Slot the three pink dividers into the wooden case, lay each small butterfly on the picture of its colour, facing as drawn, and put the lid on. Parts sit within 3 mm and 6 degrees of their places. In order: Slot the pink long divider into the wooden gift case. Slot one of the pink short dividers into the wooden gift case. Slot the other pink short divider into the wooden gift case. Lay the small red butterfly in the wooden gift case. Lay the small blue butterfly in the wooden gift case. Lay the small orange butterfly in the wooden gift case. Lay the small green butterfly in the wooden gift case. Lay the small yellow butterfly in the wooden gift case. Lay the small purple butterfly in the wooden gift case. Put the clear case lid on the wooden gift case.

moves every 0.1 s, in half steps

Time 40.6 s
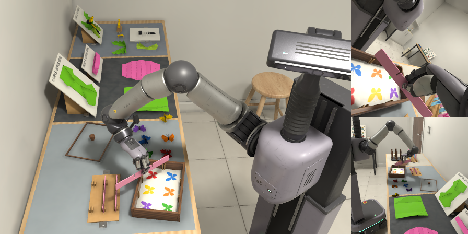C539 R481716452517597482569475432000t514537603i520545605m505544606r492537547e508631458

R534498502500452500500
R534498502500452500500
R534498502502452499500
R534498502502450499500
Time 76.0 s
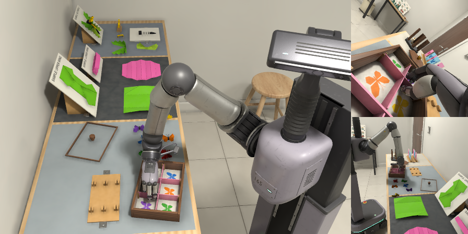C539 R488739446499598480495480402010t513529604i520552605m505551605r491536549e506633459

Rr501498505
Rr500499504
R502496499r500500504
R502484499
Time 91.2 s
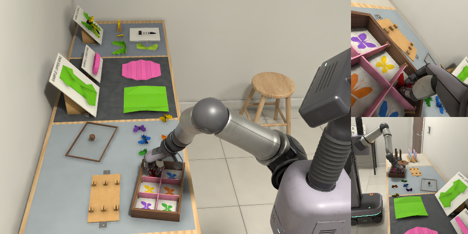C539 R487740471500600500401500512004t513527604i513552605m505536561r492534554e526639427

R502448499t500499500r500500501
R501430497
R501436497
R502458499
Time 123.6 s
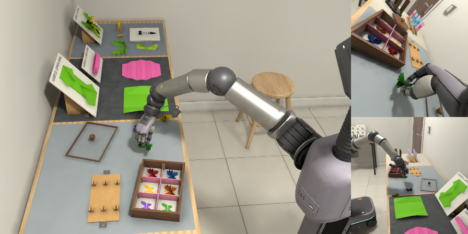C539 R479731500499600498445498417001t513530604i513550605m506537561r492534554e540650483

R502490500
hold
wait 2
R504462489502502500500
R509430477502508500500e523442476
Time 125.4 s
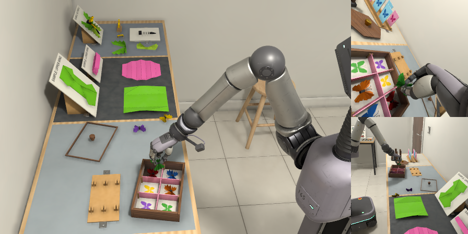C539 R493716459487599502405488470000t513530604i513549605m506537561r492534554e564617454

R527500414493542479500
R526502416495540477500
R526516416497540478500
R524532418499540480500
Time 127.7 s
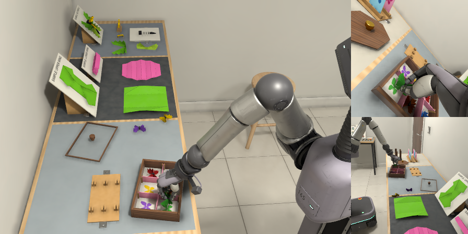C539 R501729435507600500401507510000t513530605i513549605m506537561r492534554e563622431

R502502500
R504520499500502498500
R503540497
R503550497500502500500
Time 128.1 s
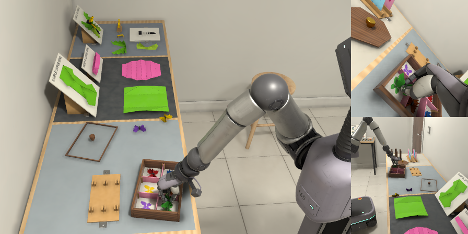C539 R501733435507600499401507511000t513531604i513549605m506537561r492534554e561623432

R502550498
R502538500
R502528500
R502516500
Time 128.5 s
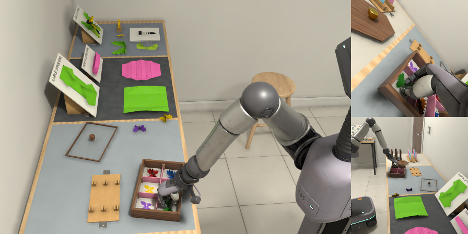C539 R501739435507600499401507511000t513531604i513549605m506537561r492534554e556628430

hold
hold
hold
Ri500499500
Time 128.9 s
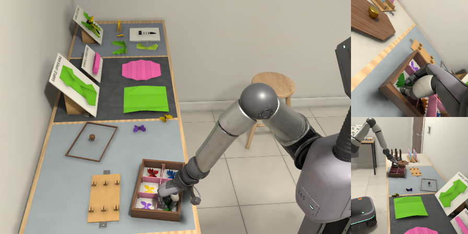C539 R501740435507600499401507511000t513531604i513549605m506537561r492534554e555629429

Rt500501500
Rt500499500i500501500
Rt500498500i500502500
Rt500498500
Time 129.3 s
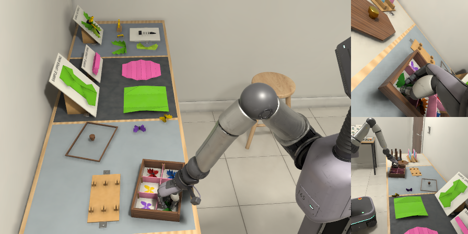C539 R501740435507600499401507511002t513529604i513551605m506537561r492534554e555629429

Rt500498500i500502500
Rt500498500m500500501r500500501
Rt500498500
R502496500m500500501
R502484500r500500501
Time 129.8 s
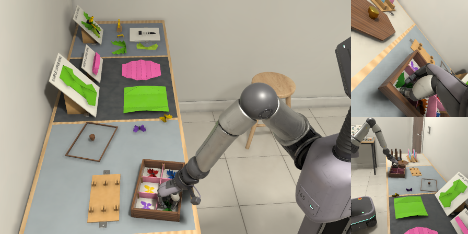C539 R501740435507600499401507511005t513527604i513552605m506537562r492534555e555629429

R502468500t500499500m500500501
R502448500
R502432500
R502426500
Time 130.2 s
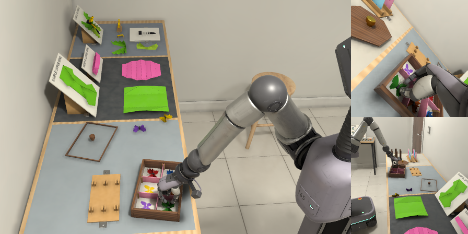C539 R501731435507600499401507511006t513526604i513552605m506537562r492534555e560624431

R502430498
R502452498
R500474498
hold
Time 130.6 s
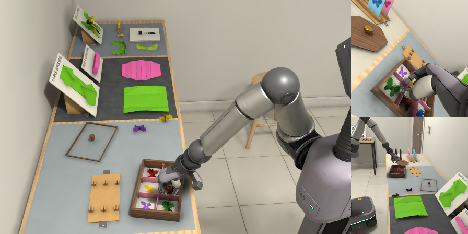C539 R501724435507600499401507511006t513526604i513552605m506537562r492534555e567619433

hold
hold
hold
B501500497
B505498490
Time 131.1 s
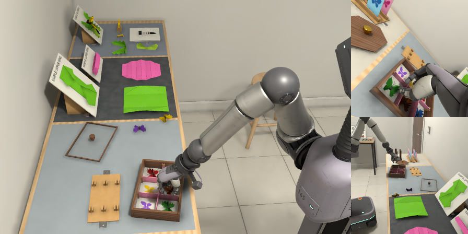C539 R501723436507600499401507512006t513526604i513552605m506537562r492534555e567619433

B511496478
B517493466
B523491455
B528489446
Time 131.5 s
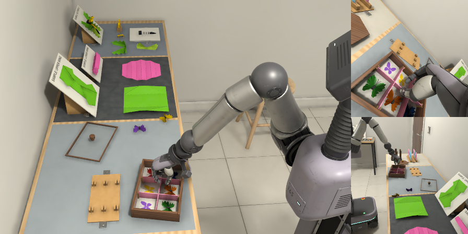C539 R495723449507600499403507522006t513526604i513552605m506537562r492534555e561619439

B531488438
B534486431
B537485425
B539484421
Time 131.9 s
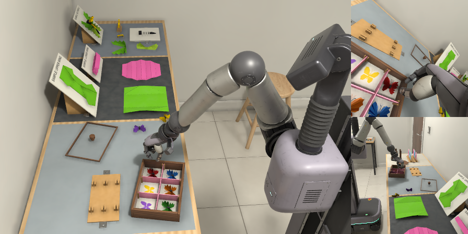C539 R487723477506600497409507542006t513526604i513552605m506537562r492534555e550619452

R500500500 B539483420
B539483420
B539484422
B537485425
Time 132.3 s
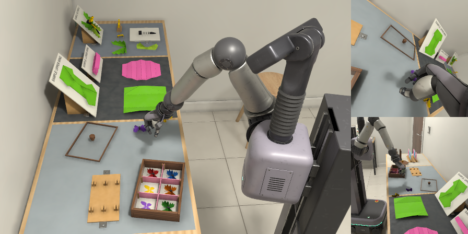C539 R485724510505600496422507562006t513526604i513552605m506537562r492534555e540619471

B534485431
B531487438
B527489446
B522492455
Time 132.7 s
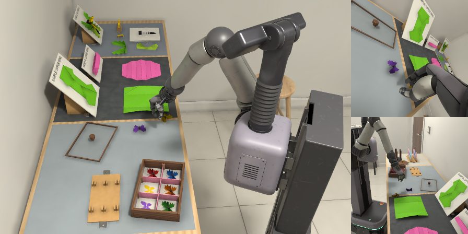C539 R488724535505600495434507575006t513526604i513552605m506537562r492534555e536619487

B516494466
B511496478
B505498490
hold
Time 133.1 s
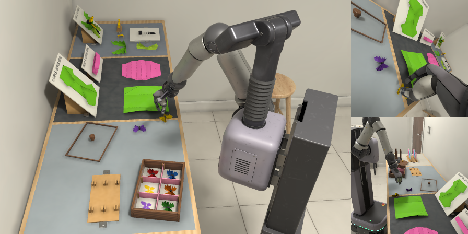C539 R491724542504600494438507578006t513526604i513552605m506537562r492534555e536619494

hold
hold
hold
hold
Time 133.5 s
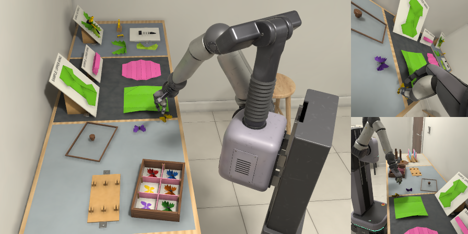C539 R491724542504600495438507578006t513526604i513552605m506537562r492534555e536619494

R507498519505490503500t500497500i500504500
R515500537509478508500
R521506558512468512500t500497500i499503500
R524516564512464515500
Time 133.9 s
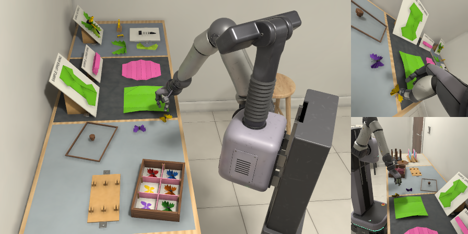C539 R493724549500600500429500570011t513523604i513556605m506537562r492534555e539619502

R519540554512470512500
R515558537508478510500
R507552519
hold
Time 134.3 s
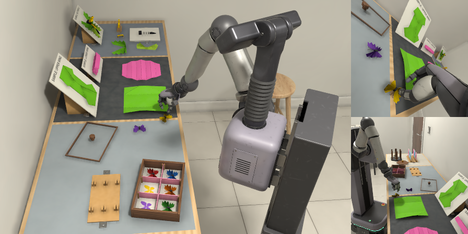C539 R495732555495600504421494560011t513523604i512556605m506537562r492534555e542623519

hold
hold
hold
hold
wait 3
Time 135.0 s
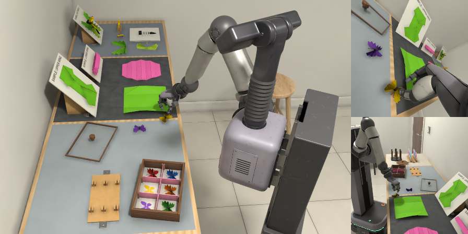C539 R495733555495600504421493560011t513523604i512556605m506537562r492534555e542624520

R498520499
R497540501502500501500
R497550501
R497544501
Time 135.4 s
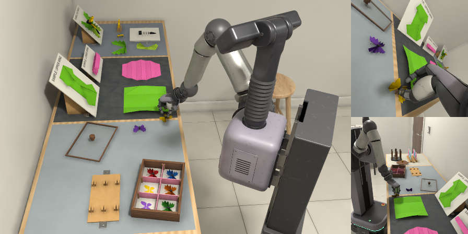C539 R495739556494600504421493560011t513523604i512556605m506537562r492534555e538628522

R498528499
R501512498
hold
hold
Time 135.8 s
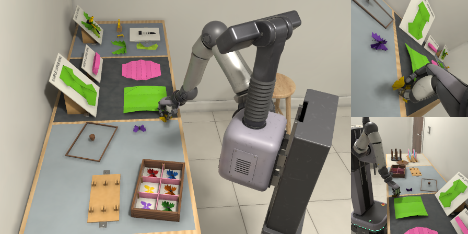C539 R495742556494600504421493560011t513523604i512556605m506537562r492534555e536631523

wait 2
Rt500505500i501495500
hold
Rt500505500i501495500
Rt500504500i500495500
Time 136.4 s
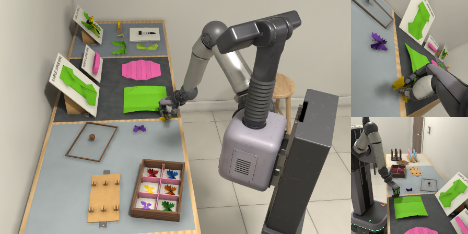C539 R495742556494600504421493560004t513527604i513551605m506537562r492534555e536630523

Ri500498500
Ri500498500m500500499
Rt500502499i500498499r500500499
Rm500500498
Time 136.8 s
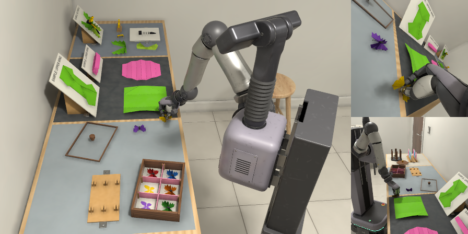C539 R495742556494600504421493560001t513529604i513549605m506537562r492534555e536630523

R499490497
R499474497t500502500r500500499
R499452497
R501436498
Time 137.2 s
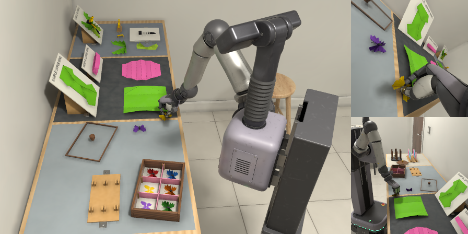C539 R495738556494600504421493560001t513529604i513549605m506537560r492534554e538628522

R501438498
R501460498
hold
hold
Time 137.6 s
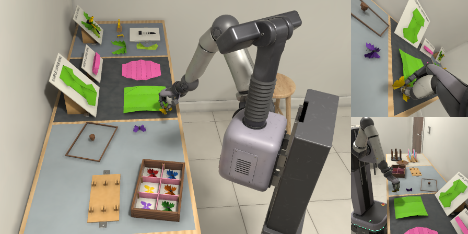C539 R495731556494600504421493560001t513529605i513549605m506537560r492534554e543623519

hold
R499498497
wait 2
R499472490500492500500
R498450480500482500500
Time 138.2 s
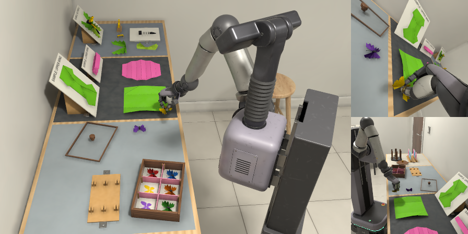C539 R495730555494600504420493560001t513529605i513549605m506537560r492534554e544623518

R498450466502468501500
R499470457503460502500
R498488454505454503500
R496496453505452503500
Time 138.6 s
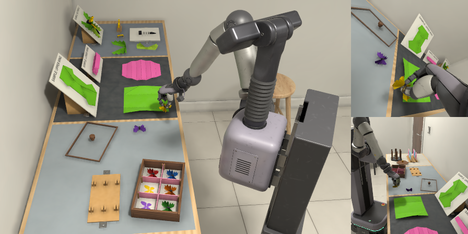C539 R494723549492600505408491538001t513529605i513549605m506537560r492534554e557620522

R496500453507452504500
R497500451507452504500
R497500451509452505500
R497500451509452505500
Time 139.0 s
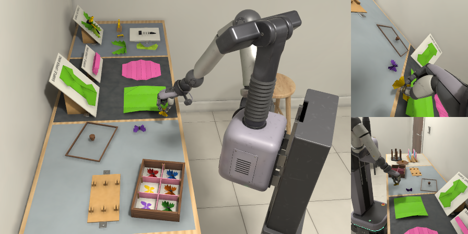C539 R494724542488599506402488514001t513529605i513549605m506537560r492534554e563622527

R496498453510454506500
R496498453512454507500
R497500451512454507500
R497500451513454506500
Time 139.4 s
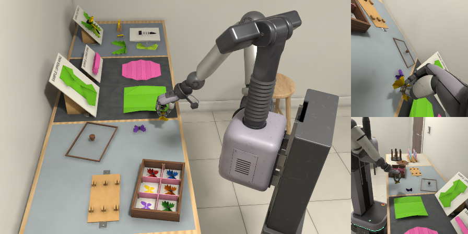C539 R493724534482598509402484486001t513529605i513549605m506537560r492534554e568626533

R496500453513454506500
R496500453514454504500
R496500453512454503500
R496500453512454503500
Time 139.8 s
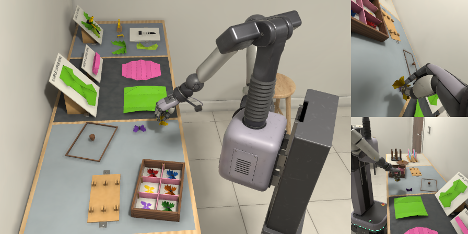C539 R492724526477597511410484459001t513529605i513549605m506537560r492534554e573631539

R496500453512452503500
R497500451512452503500
R497500451512454503500
R496498453512454500500
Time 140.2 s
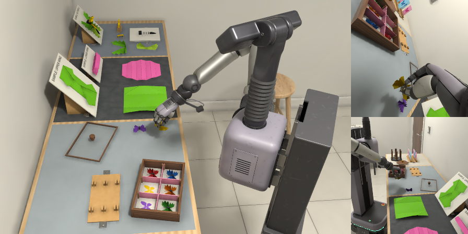C539 R492724518472595511426486434001t513529605i513549605m506537560r492534554e579644548

R494498452510454499500
R494498452509452496500
R496500453509452496500
R496500450509452496500
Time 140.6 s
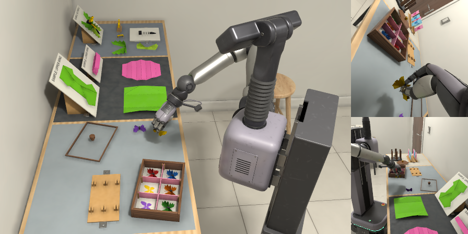C539 R491724510471595509447492416001t513529605i513549605m506537560r492534554e576654553

R496500450508452498500
R496500450508452498500
R494500452508452498500
R496498453508452498500
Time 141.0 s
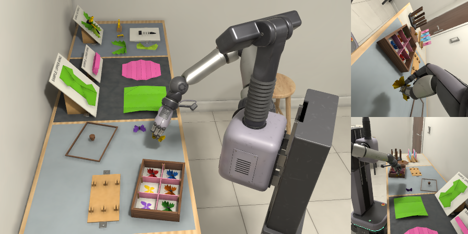C539 R490724502470595506472497404001t513529605i513549605m506537560r492534554e568655554

R494498452508454498500
R496498450508454498500
R496500450509454496500
R497500451509452496500
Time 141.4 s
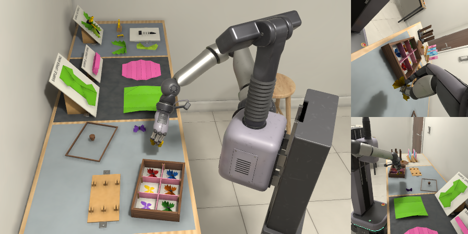C539 R489724494470595503499503400001t513529605i513549605m506537560r492534554e558654552

R496500453509452494500
R496500453507452493500
R493498454506454490500
R493498454505454489500
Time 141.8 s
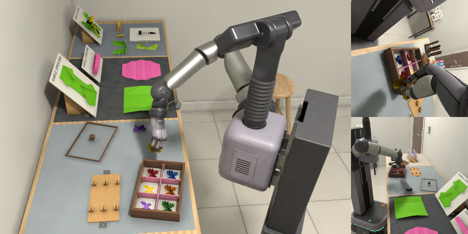C539 R489724486474597499528507404001t513529605i513549605m506537560r492534554e547653548

R493498454506454487500
R493500454504454486500
R493500454504454486500
R493498454504454486500
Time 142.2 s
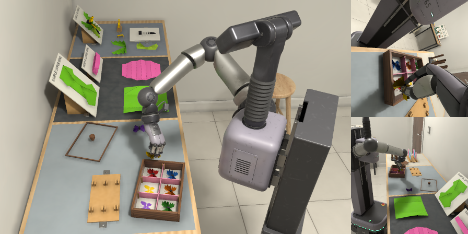C539 R488724479482598496553506416001t513529605i513549605m506537560r492534554e534654541

R493498454504454486500
R495500455505454484500
R495500455504454486500
R495500455504454486500
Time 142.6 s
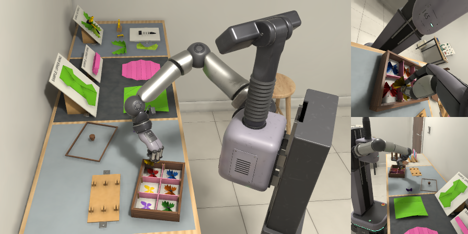C539 R487724471492600495575502433001t513529605i513549605m506537560r492534554e523655532

R494498452504454486500
R494498452506454487500
R494500452505454489500
R496500453504454490500
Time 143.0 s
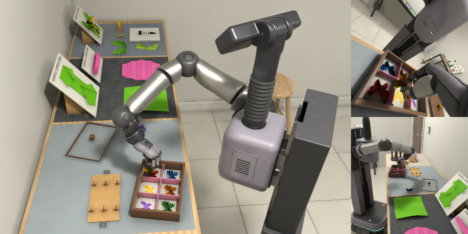C539 R486724463501600497590497456001t513529605i513549605m506537560r492534554e513658520

R496500453503454492500
R496502453501454494500
R497520458501458494500e471530437
R498536466502466497500
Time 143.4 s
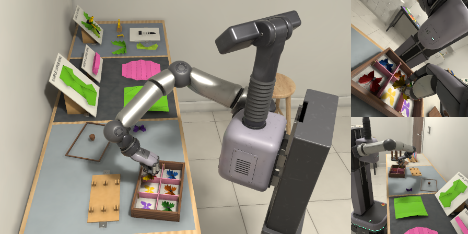C539 R485725456507600499598493482001t513529605i513549605m506537560r492534554e507661508

R498534480501480498500
hold
R501506498
hold
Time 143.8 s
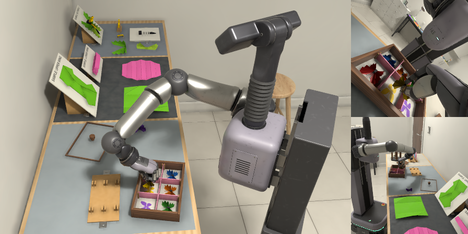C539 R485729453507600500599493490001t513529605i513549605m506537560r492534554e505664503

hold
hold
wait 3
R499518502
R500538504497502501500
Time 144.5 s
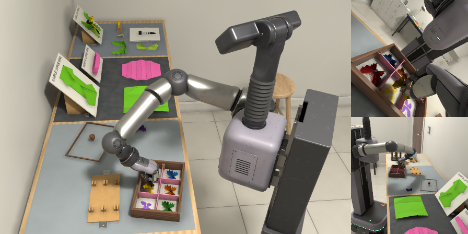C539 R485731454507600500599493490001t513529605i513549605m506537560r492534554e505665504

R500550504
R501546503
R500536500
R500526500
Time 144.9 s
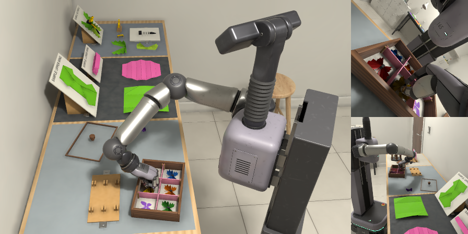C539 R485738454507600499599493489001t513529605i513549605m506537560r492534554e504669504

R501516498
hold
hold
hold
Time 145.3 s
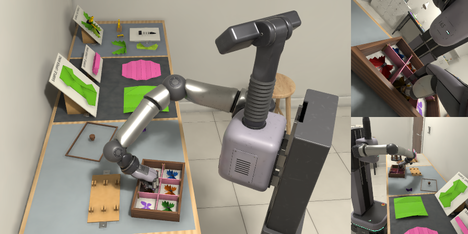C539 R485740454507600499599493490001t513529605i513549605m506537560r492534554e504670503

Ri500499500
Rt500501500
Rt500499500i500501500
Rt500497500i500502500
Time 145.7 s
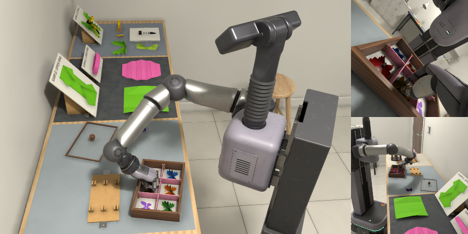C539 R485740454507600499599493490002t513529605i513549605m506537560r492534554e504670503

Ri500503500
Rt500497500
R502496501m500500501r500500501
R502480501t500499500
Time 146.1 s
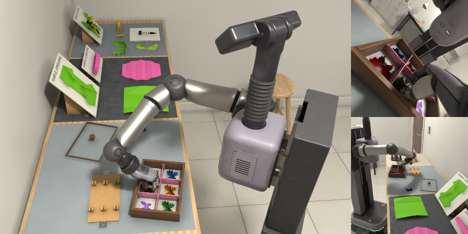C539 R485740454507600499599493490006t513526605i513552605m506537561r492534554e504670503

R500460500m500500502
R501438498r500500501
R501430498
R503446499
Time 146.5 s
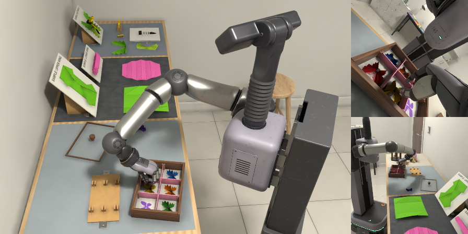C539 R485730454507600499599493490006t513526605i513552605m506537562r492534555e505665504

hold
hold
hold
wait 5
R498482522501510503500t500497500i499504500
